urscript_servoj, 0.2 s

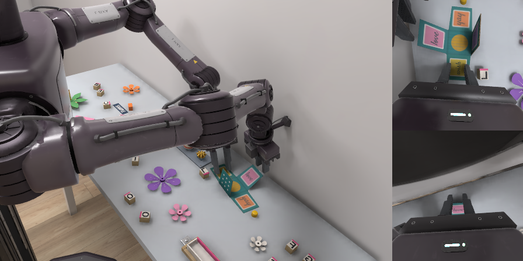R joints 94 -2 -118 51 -58 9 138, 656 0 55, 27 5 -96, 17 -98 0, 23. L joints 94 30 -124 86 -31 17 71, 549 53 17, 8 -48 -87, -99 -16 0, 32. Torso joints 724. Base. Camera 197 -615 733, 28 74 -61, 95 -30 7
servoj([1.6325, -0.0326, -2.0649, 0.8838, -1.0125, 0.1491, 2.4126]) # right
rq_move(201) # right
servoj([1.6484, 0.5181, -2.1676, 1.4929, -0.5351, 0.2936, 1.2466]) # left
rq_move(180) # left
set_torso([0.724])
set_base([0.000, 0.000, 0.0000])

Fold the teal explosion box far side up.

servoj([1.6173, -0.0176, -2.0605, 0.9115, -1.0021, 0.1223, 2.4208]) # right
rq_move(222) # right
servoj([1.6415, 0.5135, -2.1695, 1.4869, -0.5321, 0.2908, 1.2455]) # left
